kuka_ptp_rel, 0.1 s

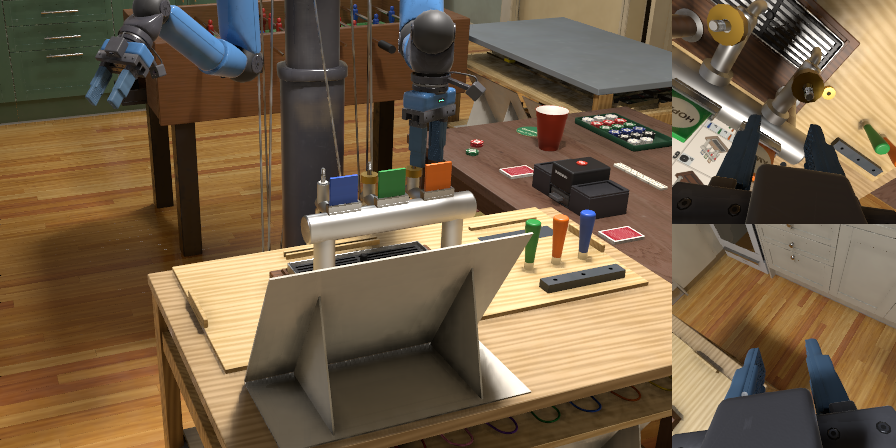R joints 44 -12 139 7 -78 -7, 392 -478 342, 63 -44 -64, -58 -82 0, 42. L joints -12 37 76 0 -109 -130, 637 100 280, 7 -2 -100, -62 79 -6, 44. Torso joints 840. Base. Camera 2126 -322 838, -90 15 -41, 17 99 1

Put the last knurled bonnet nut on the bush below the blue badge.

L: PTP_REL {A1 1.38, A2 -2.75, A3 4.25, A4 0.04, A5 -1.47, A6 4.26}
